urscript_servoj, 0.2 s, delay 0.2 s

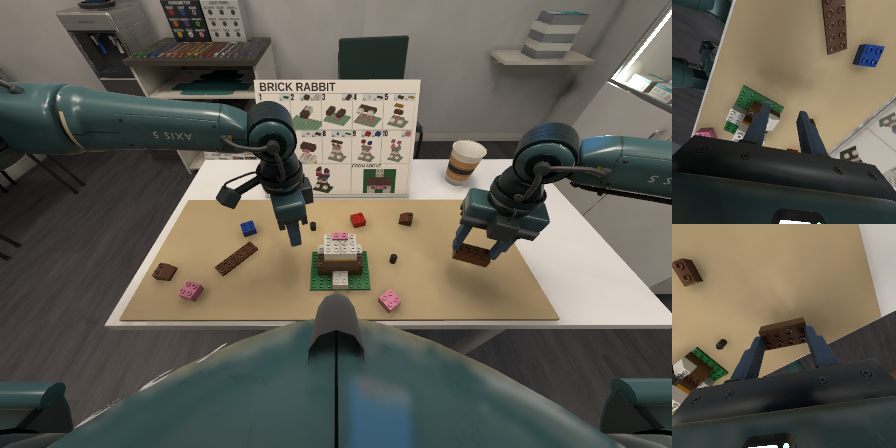R joints 103 65 -110 122 -90 80 76, 380 -271 831, 0 -1 -100, -34 -94 1, 57. L joints 100 30 -104 109 -85 79 6, 410 86 844, 0 0 -100, 94 33 0, 38. Torso joints 289. Base. Head 0 49. Camera 107 0 1214, 66 0 -75, 0 -100 0
servoj([1.7990, 1.1323, -1.9236, 2.1231, -1.5734, 1.4032, 1.3195]) # right
rq_move(124) # right
servoj([1.7442, 0.5305, -1.8116, 1.9012, -1.4774, 1.3777, 0.1100]) # left
rq_move(167) # left
set_torso([0.289])
set_base([0.000, 0.000, 0.0000])
set_head([0.0012, 0.8552])

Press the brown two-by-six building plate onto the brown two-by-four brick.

servoj([1.7967, 0.8285, -1.8288, 2.1108, -1.4820, 1.4170, 1.4573]) # right
rq_move(146) # right
servoj([1.7177, 0.7679, -1.8811, 1.9757, -1.5565, 1.3435, 0.2607]) # left
rq_move(163) # left
set_torso([0.290])
set_head([-0.0003, 0.8552])
